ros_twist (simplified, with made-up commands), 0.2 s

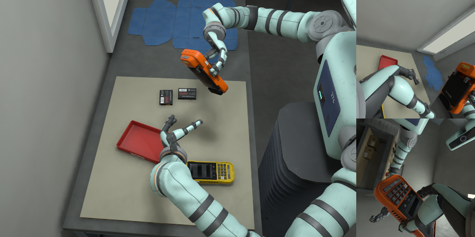R 455 -20 353, 55 77 -32, -60 63 49, 68, tips 13 0 105, 17 80 106, 3 81 105. L 501 113 294, -54 -84 -7, -74 44 51, 81, tips 13 10 103, 18 -89 104, 3 -90 105. Base. Camera 465 594 981, 7 -58 -81, -100 -7 -3

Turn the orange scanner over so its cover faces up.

right_twist: {linear: {x: 0.006, y: 0.027, z: 0.068}, angular: {x: 0.21, y: -0.22, z: 0.11}}
right_gripper: {position: 0.053}
right_thumb: {thumb_x: 0.000, thumb_y: 0.000, thumb_z: 0.000}
right_index: {index_x: 0.000, index_y: 0.000, index_z: 0.000}
right_middle: {middle_x: 0.000, middle_y: 0.000, middle_z: 0.000}
left_twist: {linear: {x: -0.026, y: -0.072, z: 0.012}, angular: {x: -0.60, y: 0.39, z: -0.04}}
left_gripper: {position: 0.081}
left_thumb: {thumb_x: 0.000, thumb_y: 0.000, thumb_z: 0.000}
left_index: {index_x: 0.000, index_y: 0.000, index_z: 0.000}
left_middle: {middle_x: 0.000, middle_y: 0.000, middle_z: 0.000}
cmd_vel: {linear: {x: 0.000, y: 0.000}, angular: {z: 0.00}}
